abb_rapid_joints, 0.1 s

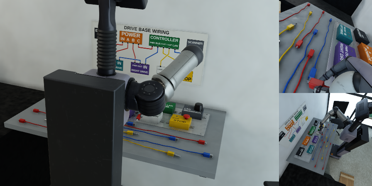R joints 118 22 32 96 -5 -35 -62, 437 -9 59, -34 0 -94, 28 96 -10, 3, tips 13 27 104, 13 49 105, 5 38 53, -8 35 47. Torso joints 771. Base. Camera -851 -412 735, 88 28 -38, 32 -94 5
MoveAbsJ [117.9,21.7,31.6,96.2,-4.6,-34.8,-62.4], vmax, fine, tool0;
g_MoveTo 3.4;
Set_thumb [12.6,27.3,104.1];
Set_index [13.3,48.5,105.3];
Set_middle [5.4,38.0,53.1];
Set_ring [-8.3,35.3,47.5];
Set_torso [771.3];
Set_base [0.0,0.0,0.0];

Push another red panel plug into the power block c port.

MoveAbsJ [121.2,15.5,36.5,90.8,-7.1,-39.1,-64.9], vmax, fine, tool0;
g_MoveTo 0.0;
Set_thumb [15.7,51.6,93.6];
Set_index [18.3,25.4,93.8];
Set_middle [5.4,37.4,53.6];
Set_ring [-8.3,35.8,47.0];
Set_base [0.1,-0.1,0.0];
